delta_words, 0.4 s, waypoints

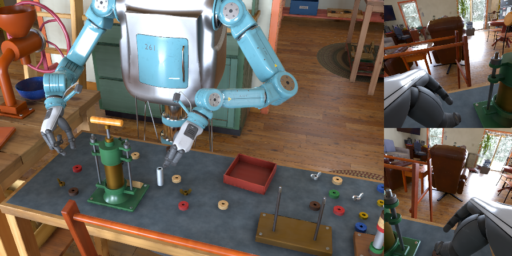R -389 636 948, 47 85 -25, -47 0 -88, 12, tips 15 27 124, 15 65 126, 6 43 74. L -75 639 888, -53 85 5, 9 0 100, 10, tips 15 -29 124, 15 -64 125, 6 -43 74. Base. Camera 788, 0 51 86, 100 0 0

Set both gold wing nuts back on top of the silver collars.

R left 54 down 71 away 22 cw 12 close 4t499502500i500499500m500500500 L right 64 down 70 away 22 ccw 12 close 1t500499500i500500500m500500500 B500500500
